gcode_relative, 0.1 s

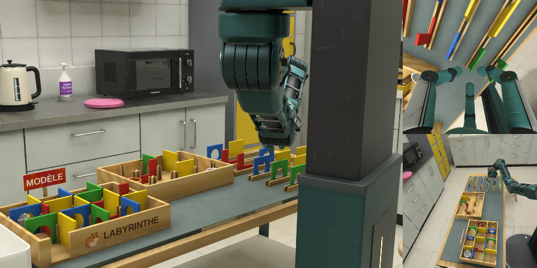R 285 -532 134, 0 -2 -100, -97 25 0, 34, tips 0 -26 152, 22 13 152, -21 12 152. Base. Camera -377 865 486, 54 -82 -20, -83 -55 0

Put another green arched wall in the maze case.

G91 G1 X-4.2 Y-3.1 Z-9.1 A0.0 B0.0 C0.0 S34.3
